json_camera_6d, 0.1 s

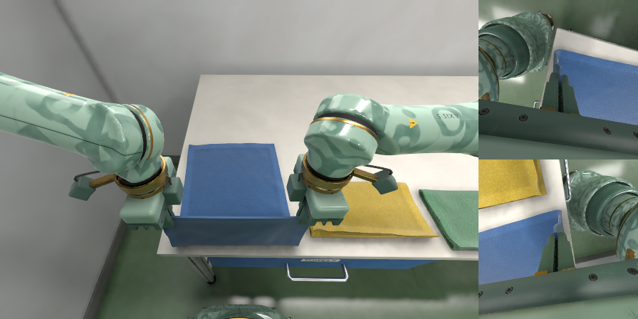R 126 112 394, 0 70 72, 2 72 -70, 3. L -139 117 392, 0 69 73, -1 -73 69, 3. Base. Head 0 52. Camera 1321, 0 -61 -79
{"right": {"position": [0.126, 0.112, 0.394], "rotation": [1.000, -0.015, 0.017, 0.023, 0.716, -0.698], "gripper": 0.003}, "left": {"position": [-0.139, 0.117, 0.392], "rotation": [-1.000, 0.007, -0.007, -0.010, -0.725, 0.689], "gripper": 0.003}, "base": [0.000, 0.000, 0.000], "head": [-0.001, 0.908]}

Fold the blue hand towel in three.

{"right": {"position": [0.126, 0.111, 0.413], "rotation": [0.999, -0.033, 0.023, 0.039, 0.678, -0.734], "gripper": 0.000}, "left": {"position": [-0.139, 0.120, 0.408], "rotation": [-1.000, 0.020, -0.018, -0.027, -0.681, 0.732], "gripper": 0.005}, "base": [0.000, 0.000, 0.001], "head": [-0.003, 0.908]}
